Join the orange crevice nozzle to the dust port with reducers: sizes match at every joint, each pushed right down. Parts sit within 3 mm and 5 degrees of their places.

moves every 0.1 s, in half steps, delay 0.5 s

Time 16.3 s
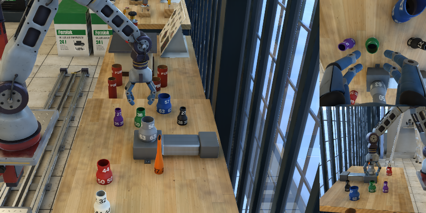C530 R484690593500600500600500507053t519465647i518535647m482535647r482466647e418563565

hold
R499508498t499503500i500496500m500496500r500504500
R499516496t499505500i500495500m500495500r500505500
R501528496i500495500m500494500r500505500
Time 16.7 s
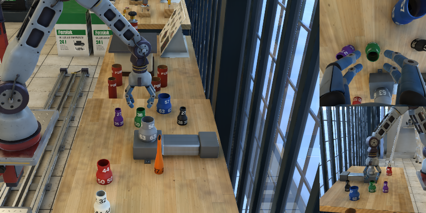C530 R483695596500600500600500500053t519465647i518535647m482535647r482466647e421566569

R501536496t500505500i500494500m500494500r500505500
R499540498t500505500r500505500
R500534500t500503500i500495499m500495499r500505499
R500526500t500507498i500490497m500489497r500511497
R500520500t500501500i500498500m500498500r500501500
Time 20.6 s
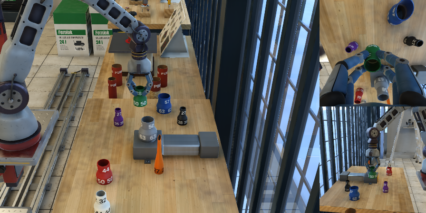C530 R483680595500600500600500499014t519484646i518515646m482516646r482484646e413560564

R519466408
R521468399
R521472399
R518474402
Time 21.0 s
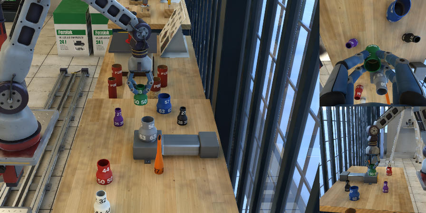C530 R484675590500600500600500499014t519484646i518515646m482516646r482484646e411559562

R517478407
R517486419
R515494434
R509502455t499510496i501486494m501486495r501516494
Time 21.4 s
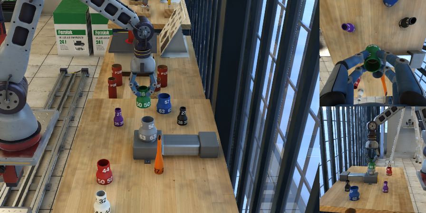C530 R488668571500600501600500500014t519484646i518515646m482516646r482484646e408557555

R504508474i501486494m501486495r501516494
R503508489i501486494m501486494r501515494
R501504496i501486494m501486494r501515494
Ri501486494m501486494r501515494
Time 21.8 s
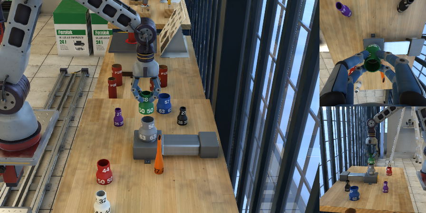C530 R491665554500600501600500500014t519484646i518515646m482516646r482484646e408556548

Ri502486495m501486495r502515494
R501500502i502486495m502486495r502515494
R501506502i502486495m502486495r502515494
R501514502i502485494m502486494r502515494
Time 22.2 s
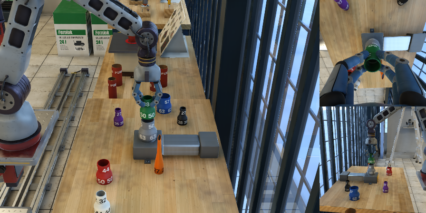C530 R492666548500600501600500500014t519484646i518515646m482516646r482484646e409557546

R501518502i502485494m502486494r502515494
R501518502501500502500i502485494m502486494r502515494
R500518500i502485494m502486494r502515494
R500520500i502485494m502486494r502515494
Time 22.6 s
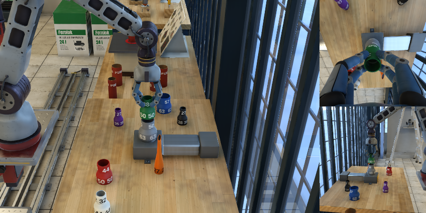C530 R492666548500600500600500500014t519484646i518515646m482516646r482484646e409557546

R500522500i502486494m502486495r502515494
R500524500i502486494m502486495r502515494
R499524498i502486494m502486495r502515494
R500522500i502486494m502486494r502515494
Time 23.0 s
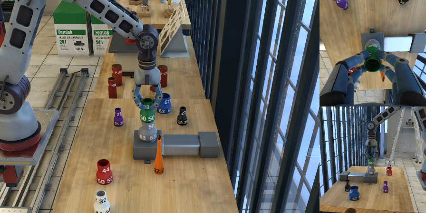C530 R492669549499600501600501500014t519484646i518515646m482516646r482484646e411558546

R500520500i502486494m502486494r502515494
R500514500i502486494m502486494r502515494
R500510500i502486495m502486495r502515494
R500508500i502486495m502486495r502515494
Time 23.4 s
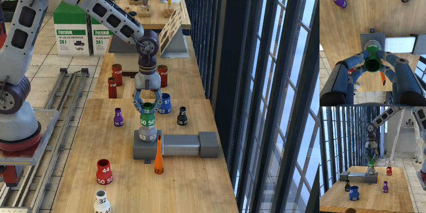C530 R492674549499600501600501500014t519484646i518515646m482516646r482484646e413559546

R500508500i502486495m502486495r502515494
Ri502486495m502486495r502515494
R500508500i502486495m502486495r502515494
Ri502486495m502486495r502515494
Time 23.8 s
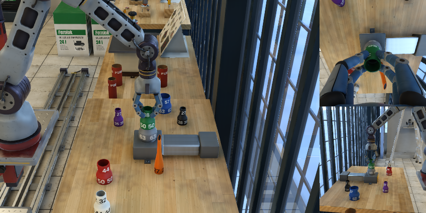C530 R492677549499600501600501500014t519484646i518515646m482515645r482484646e415560546

Rt499507497i502489496m502489496r502511496
R500506500t500502499i501496499m501496499r501504499
R500504500t500499500i500501500m500501500r500500501
R500502500r500499500
R500498500i500501500m500501500
R500484500t500499500i500501500m500501500r500500499
R501464502t500497500i500503500m500503500r500498500
R504440507t500492500i500509500m500508500r500493500
R512428519t499488500i500514500m500513500r500488500
R534446548t499488500i500514500m500513500r500487500
R554478577t500489500i500512500m500512500r500488500
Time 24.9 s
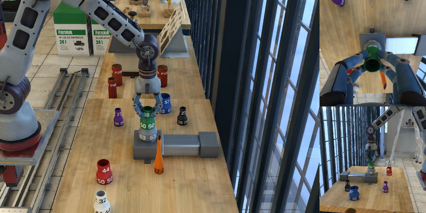C530 R492677549499600501600501500018t519483646i518517646m482517646r482482646e415560546

R565516593m500507500
R562534592t500496501m500504501
R564550589
R561554588499500498500
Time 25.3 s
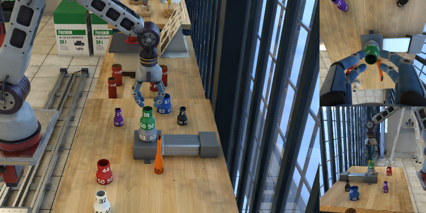C530 R494665551500600501600500500037t519473646i518527646m482526646r482474646e411558547

R561558588
R560558586
R559560582
R553562576
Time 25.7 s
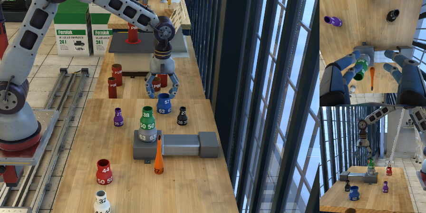C530 R507668569499600500600501500055t519464646i518535646m482535646r482465646e421563554

R543560562
R533556546
R520544529
R511534515
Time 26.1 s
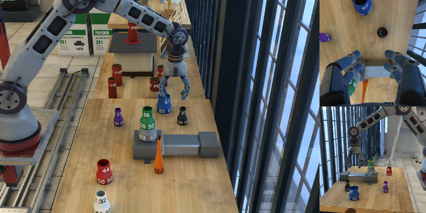C530 R519680587499600499600501500055t518464647i518536646m482536647r482465646e436574563

R504518505
hold
hold
hold
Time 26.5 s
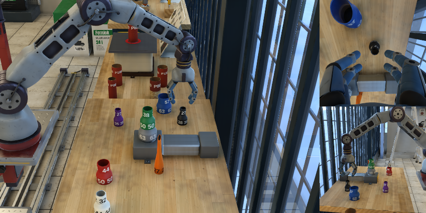C530 R527692599499600499600501500055t518464647i518536646m482536647r482464646e446586571

R501514497t500502500i500499501m500498500r500501501
R501530496t500505500i500495501m500495500r500505501
R501554496t500505500i500495500m500495500
R499566498t500501500i500499500m500499500r500501500
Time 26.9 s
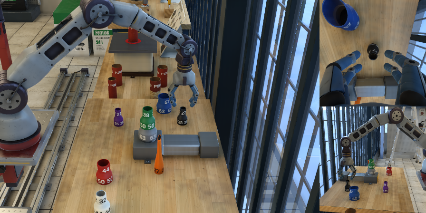C530 R528695600500600500600500500055t518464647i518536646m482536647r482464646e449589573

R499572498t500505499i500493499m500493499r500506499
R499564498501500497500t500502500i500498500m500498500r500502500
R500550500t500504499i500495499m500495499r500506499
R500534500t500499500i500501500m500501500r500499500
R500518500t500499500r500499500
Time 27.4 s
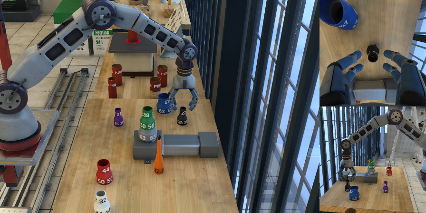C530 R528701599500600500600500500048t518468647i518533647m482532647r482468647e450592573

hold
hold
hold
Rt500503500i500497500m500497500r500503500
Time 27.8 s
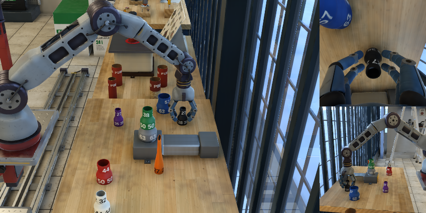C530 R528714599500600500600500500042t518471647i518529647m482529646r482471647e454597574

Rt500505500i500495500m500496500r500505500
Rm500496500
Rt500505500i500495500m500496500r500505500
Rt500505500i500495500m500496500r500505500
Rt500505500i500495500m500496500r500505500
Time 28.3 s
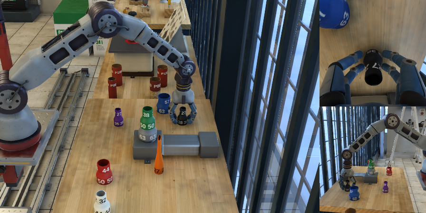C530 R528716599501600500600499500043t518470647i518530646m482529646r482471647e455598574

Rt500505500i500495500m500496500r500505500
Rt500499500i500501500m500496500r500499500
Rt500503499i500495499m500496499r500504499
Rt500507497i500488496m500490497r500511496
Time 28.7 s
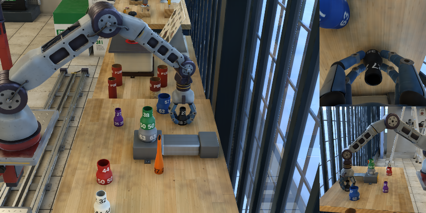C530 R528716599501600500600499500032t518476647i518524646m482525646r482476646e455598574

Rt500512496i500484494m500487495r500516494
Rt500509497i500488496m500490497r500512496
R500494500
R500482500
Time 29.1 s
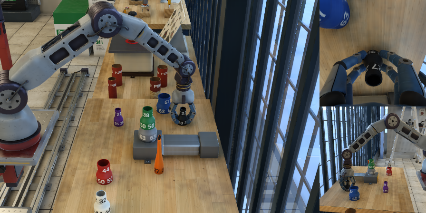C530 R528716599501600500600499500029t518478647i518523647m482522647r482478647e455598574

R500464500
R500446500
R501432502
R501422502
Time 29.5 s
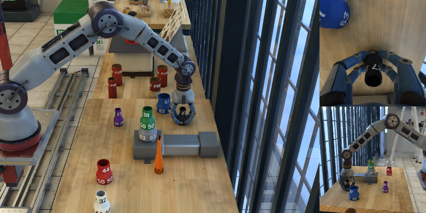C530 R528716599501600500600499500025t519480646i518521646m482521646r482480646e455598574

R500426500
R500434500
R500450500
R500464500
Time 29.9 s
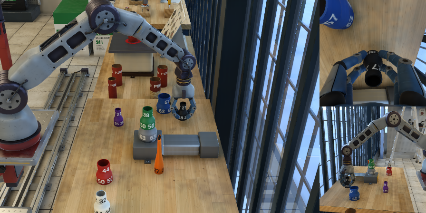C530 R528708599501600500600499500025t519480646i518521646m482521646r482480646e453595573

R500478500
hold
hold
hold
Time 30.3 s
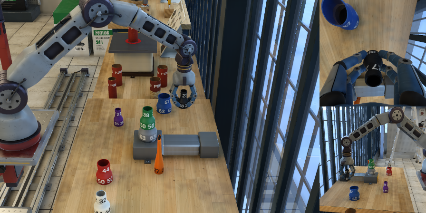C530 R528694599501600500600499500025t519480646i518521646m482521646r482480646e448588572

R499484498
R495466491
R484446476
R470438459
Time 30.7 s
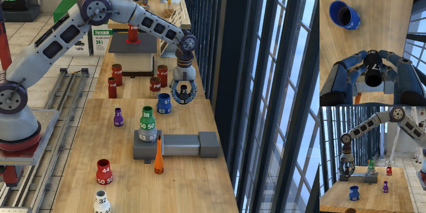C530 R528690599501600500600499500025t519480646i518521646m482521646r482480646e446587571

R456436438
R444442423499500503500
R439450412
R436458409i500487496m500489496r500513496
R435464407t499510497i500485495m500487495r500514495
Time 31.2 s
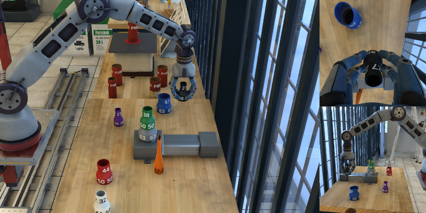C530 R527684597501600500600499501025t519480646i518521646m482521646r482480646e444583570

R433468408i501484495m500485495r500516495
R436472409t499511496
R436474411
R444480421
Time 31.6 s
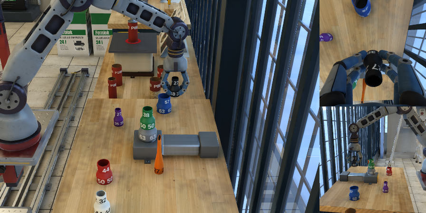C530 R516672583500600500600500501025t519480646i518521646m482521646r482480646e432571561

R452488435t500509497i501486495m501487496r501514496
R469500455t500510496i501484494m501486495r501515495
R481506472t500509497i501486496m501488496r501513496
R492506488t499507498i501489497m501491497r501510497
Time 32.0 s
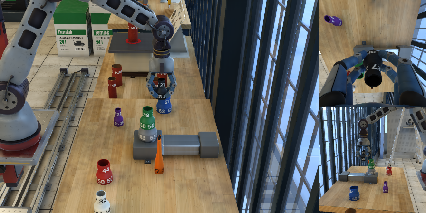C530 R503665564500600500600500500025t519480646i518521646m482520646r482480646e418561552

R497502497i501489497m501491497r501510497
Rr501510497
R500500500i501489496m501490497
R500502500
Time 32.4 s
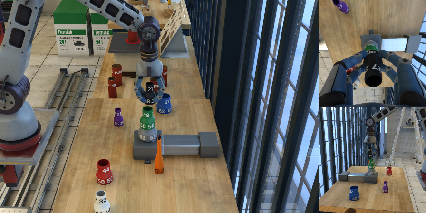C530 R493663550500600500600500501024t519480646i518521646m482520646r482480646e409557547

R499508498
R499514496
R499516496
R499518498
R500520500
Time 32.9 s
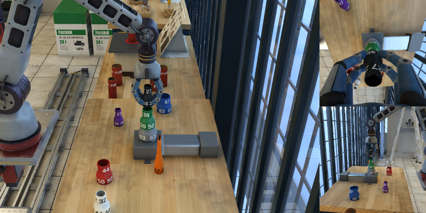C530 R492663549500600500600500501025t518480646i518521646m482521646r482480646e408557546

R500520500
R500522500
R500524500
R500524500
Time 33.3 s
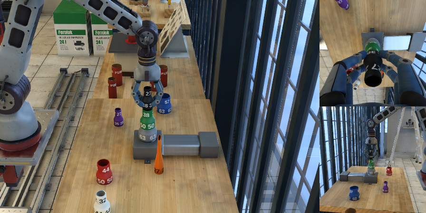C530 R492666548500600500600500500025t518480646i518521646m482521646r482480646e409557546

R500522500
R500518500
R500516500
R500512500
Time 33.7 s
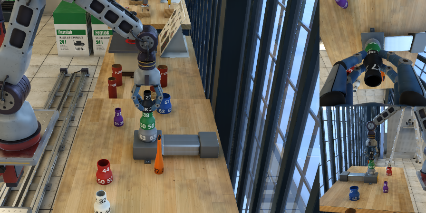C530 R492670548500600500600500500025t518480646i518521646m482521646r482480646e411558546

R500510500
Rt500509497i501488497m501489497r501513496
Rt500510497i501486496m501487496r501514495
Rt500511496i501484495m501486495r501516494
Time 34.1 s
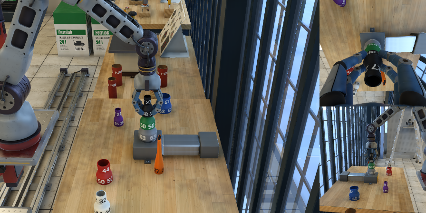C530 R492674548500600500600500500025t518480646i518521646m482521646r482480646e414559546

Ri501484495m501486495r501516494
Rt499508497i501488496m501489496r501512496
R500506500t500502499i500496499m500496499r500504499
R500504500t500499500i500501500m500500501r500499500
R500502500m500501500
R500498500t500499500i500501500m500501500r500499500
R500484500t500499500m500501500
R500468500t500497500i500502500m500503500r500497500
R500442500t499492500i500507500m500508500r500492500
R501424497t499489500i500511500m500511500r500489500
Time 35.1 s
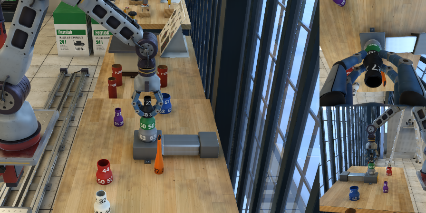C530 R492675548500600500600500501027t519479646i518523646m482522646r482479646e414559546

R503406489502502499500t500493500i500507500m500507500r500492500
R509408474i500503500r500496500
R520442443501504502500
R532490416499504503500
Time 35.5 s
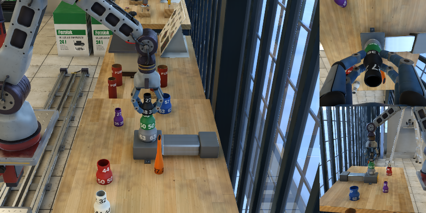C530 R492671548500600500600500501031t519477646i518524646m482524646r482477646e412558546

R538530402498504501500
R535546405500504500500
R531564417500504500500
R523574434500504500500
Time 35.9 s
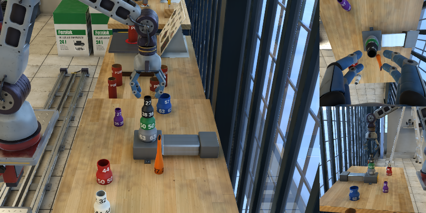C530 R493653545500600501600500500048t519468646i518532646m482532646r482468646e405555545

R516576457497504499500
R509568474497504499500
R503552491499504498500
R501536496500504500500
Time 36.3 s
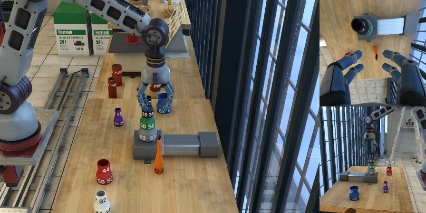C530 R500659526499600501600501496047t519468646i518532646m482532646r482468646e413559539

R500516500
R500506500
hold
hold
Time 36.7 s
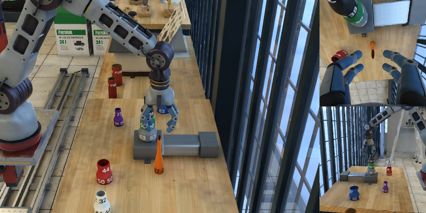C530 R503673518499600501600501494047t519468646i518532646m482532646r482468646e422564535

R498512501t500501500i500499500m500499500r500501500
R497526499t500504500i500495500m500496500r500505500
R499544498499502498500t500508500i500492500m500492500r500508500
R499556498t500510500i500489500m500490500r500511500
R500568500t499500500i500499500m500499500r500501500
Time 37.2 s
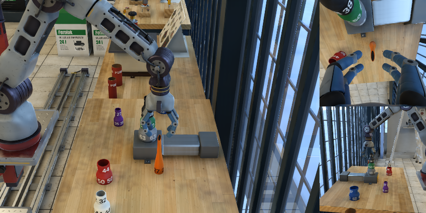C530 R503677517499600501600501492047t519468646i518532646m482532646r482468646e424565534

R500574500t500504499i500493499m500493499r500507499
R500566500t500501500i500499500m500499500r500501500
R500554500t500504501i500496501m500496501r500504501
R500540500t500503501i500497501m500497501r500503501
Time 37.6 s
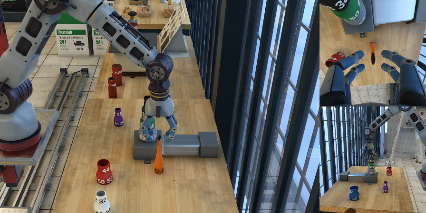C530 R503683517500600500600500491037t519474646i518527646m482527646r482473646e426566533

R502528499t500501500i500497500m500497500r500503500
R500514500t500507498i500489497m500489497r500511497
Rt500501500i500498500m500499500r500502500
Ri500501501r500499501
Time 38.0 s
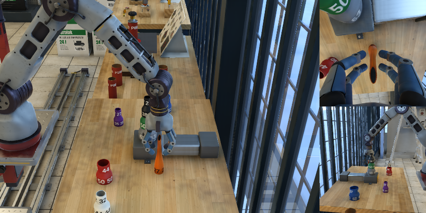C530 R503697517500600500600500491027t519478646i518522646m482522646r482479646e432571532

Ri500505501r500495501
Rt500501500i500499500m500500501r500501500
Rt500505500i500495500m500496500r500505500
Ri500495500m500495500r500505500
